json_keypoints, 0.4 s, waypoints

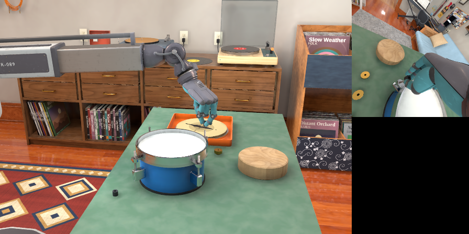R 819 -289 164, -1 0 -100, 62 -78 -1, 7, tips 15 38 122, 23 61 122, 6 58 123, -8 28 65, -17 31 57. Base. Camera 449 -1343 592, 24 91 -35, 97 -25 0
{"arm": {"points": [820.4, -289.5, 284.4, 810.8, -278.6, 164.6, 827.6, -299.7, 164.3], "thumb": [15.4, 37.6, 121.5], "index": [23.2, 60.7, 122.5], "middle": [6.3, 58.3, 123.0], "ring": [-7.9, 28.3, 64.5], "little": [-16.8, 30.8, 56.6]}, "base": [0.0, 0.0, 0.000]}

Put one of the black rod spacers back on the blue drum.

{"arm": {"points": [819.4, -288.7, 274.6, 812.0, -280.7, 154.7, 824.5, -296.3, 154.5], "thumb": [14.8, 47.0, 118.1], "index": [22.7, 57.5, 121.9], "middle": [5.3, 50.3, 119.0], "ring": [-8.2, 28.5, 63.5], "little": [-16.4, 30.9, 57.5]}, "base": [0.0, -0.2, 0.000]}
